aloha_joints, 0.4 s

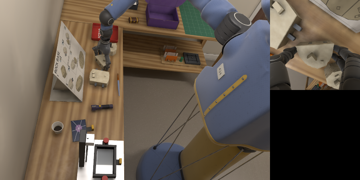R joints 98 66 -136 102 -52 -5 -172, 614 -573 38, 0 -1 -100, 42 -91 1, 113, tips 0 -69 177, 15 67 179, -15 67 179. Torso joints 851. Base. Camera 722 578 1290, -20 -58 -79, -98 9 18
[1.718, 1.150, -2.376, 1.778, -0.904, -0.085, -3.000, 0.74, 0.000, -0.069, 0.177, 0.015, 0.067, 0.179, -0.015, 0.067, 0.179, 0.851, 0.000, 0.000, 0.000]

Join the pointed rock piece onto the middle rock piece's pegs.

[1.718, 1.152, -2.376, 1.779, -0.904, -0.086, -3.001, 0.56, 0.000, -0.065, 0.177, 0.015, 0.057, 0.178, -0.015, 0.057, 0.178, 0.851, 0.000, 0.000, 0.000]
